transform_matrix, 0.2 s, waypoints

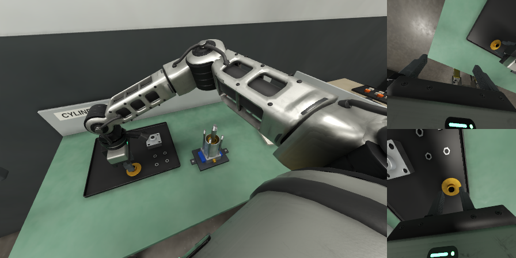R 438 15 57, 0 0 -100, -98 22 0, 36. L 395 257 253, 0 0 -100, 0 -100 0, 110. Base. Head -33 45. Camera 108 -44 477, 59 -39 -71, -54 -84 0
right matrix: -0.217 -0.976 0.001 0.438 -0.976 0.217 0.003 0.015 -0.003 0.000 -1.000 0.057; gripper: 0.036
left matrix: 1.000 0.001 0.000 0.395 0.001 -1.000 -0.001 0.257 0.000 0.001 -1.000 0.253; gripper: 0.110
base: 0.000 0.000 0.000
head: -0.575 0.784

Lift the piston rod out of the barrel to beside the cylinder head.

right matrix: -0.217 -0.976 0.000 0.431 -0.976 0.217 0.002 -0.007 -0.002 0.000 -1.000 0.092; gripper: 0.032
left matrix: 1.000 0.001 0.000 0.395 0.001 -1.000 0.000 0.257 0.000 0.000 -1.000 0.253
head: -0.573 0.784
